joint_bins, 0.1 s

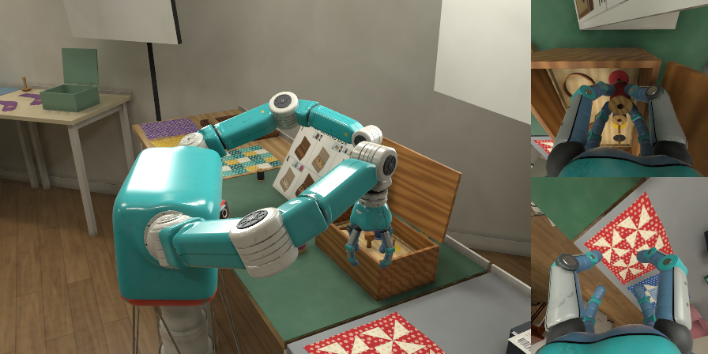R joints 108 76 -78 94 -68 101 -79, 469 -330 244, 0 0 -100, 52 -85 1, 65, tips 0 -40 123, 39 0 123, 0 39 123, -40 0 123. L joints 113 36 -103 66 -59 78 112, 570 123 126, 1 -1 -100, 40 92 -1, 26, tips 0 19 123, 17 0 123, 0 -20 123, -22 0 123. Torso joints 330. Base. Camera 226 -1219 825, 3 92 -40, 100 -5 -3

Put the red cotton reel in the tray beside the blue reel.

128 128 128 128 128 128 128 132 128 128 128 128 128 128 128 128 128 128 128 128 128 128 128 128 128 127 128 21 128 128 128 128 128 128 128 128 128 128 128 128 128 128 128 128
